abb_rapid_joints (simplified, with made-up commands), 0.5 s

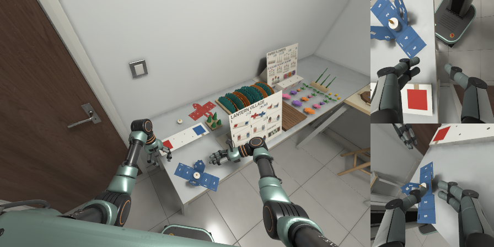R joints 21 6 58 61 -94 24, 487 -93 83, -14 83 -54, 82 -22 -54, 22, tips 0 -20 145, 12 19 147, -12 19 146. L joints 14 2 85 22 -111 -55, 446 173 86, -21 -33 -92, -52 83 -18, 49, tips 0 34 145, 12 -33 147, -12 -33 147. Torso joints 838. Base. Camera 131 10 795, 64 8 -77, 13 -99 0
T_ROB_R: MoveAbsJ [20.9,5.5,58.4,60.5,-94.2,23.9], v10, fine, tool0;
T_ROB_R: g_MoveTo 21.6;
T_ROB_R: Set_thumb [0.0,-19.8,145.4];
T_ROB_R: Set_index [11.5,19.2,146.6];
T_ROB_R: Set_middle [-11.5,18.6,146.4];
T_ROB_L: MoveAbsJ [13.9,1.9,85.1,22.4,-110.6,-54.5], v10, fine, tool0;
T_ROB_L: g_MoveTo 49.4;
T_ROB_L: Set_thumb [0.0,33.9,145.5];
T_ROB_L: Set_index [11.5,-32.6,146.7];
T_ROB_L: Set_middle [-11.5,-32.7,146.7];
Set_torso [837.6];
Set_base [0.0,0.0,0.0];

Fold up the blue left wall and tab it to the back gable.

T_ROB_R: MoveAbsJ [20.8,5.5,58.5,60.6,-94.2,23.9], v10, fine, tool0;
T_ROB_R: g_MoveTo 21.8;
T_ROB_R: Set_thumb [0.0,-20.1,145.5];
T_ROB_R: Set_index [11.5,19.4,146.3];
T_ROB_R: Set_middle [-11.5,18.9,146.2];
T_ROB_L: MoveAbsJ [23.3,2.7,60.2,42.0,-97.0,-31.8], v200, fine, tool0;
T_ROB_L: g_MoveTo 49.7;
T_ROB_L: Set_thumb [0.0,34.1,145.5];
T_ROB_L: Set_index [11.5,-32.3,146.6];
T_ROB_L: Set_middle [-11.5,-32.0,146.6];
